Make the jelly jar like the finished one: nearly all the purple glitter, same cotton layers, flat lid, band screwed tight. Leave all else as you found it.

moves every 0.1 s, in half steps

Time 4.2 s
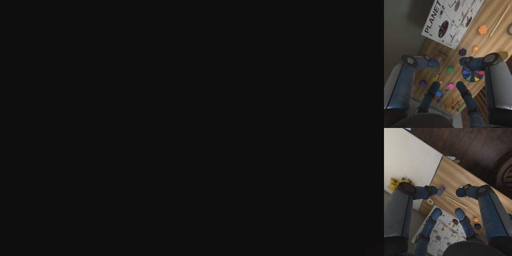C519 R602547401512597523404517479063t500455678i537500678m500537678r463500678e611511288 L467535428504599515597493522075t500550678i545500677m500455677r455500677e503488323

Rt500503501 Lt500504501i509500502m500491502r491500502 B498483504
Rt500502501 B497475506
Rt500501501i501500501m500501501r499500501 B496468507
Rt500508497i487500495m500487495r513500495 B495461508
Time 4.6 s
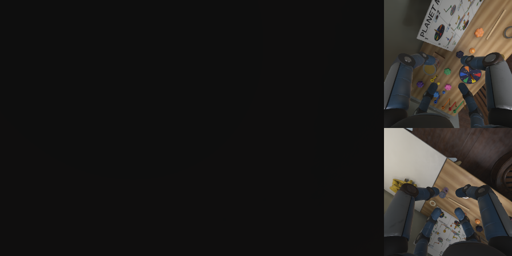C519 R610547404512597523404517478060t500459679i538500679m500538679r462500679e621511291 L475535429504599515597493524087t500553679i554500679m500447679r446500679e512488325

Rt500502500i501500500m500501500r499500500 B494456510
Ri504500501m500504501r496500501 B494453511
B494452511
B494451511
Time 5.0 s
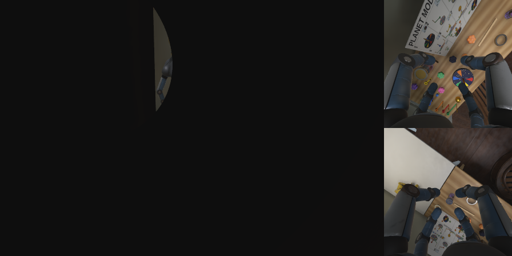C519 R627547410511597523405517475057t500461679i538500678m500538678r462500678e641511297 L491535431503599516596493527087t500554679i554500679m500446679r446500679e531488328

B494452511
B495455510
B495459509
B496464508
